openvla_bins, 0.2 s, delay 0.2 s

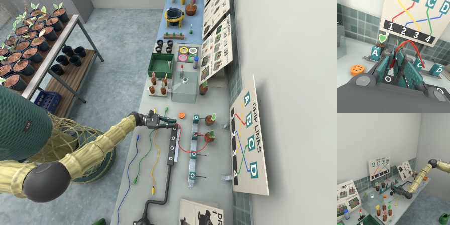R 26 63 863, 99 10 -9, -13 90 -42, 11. Base. Camera 913, -6 -43 -90

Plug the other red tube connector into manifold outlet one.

125 136 139 128 128 128 12 128 128 128
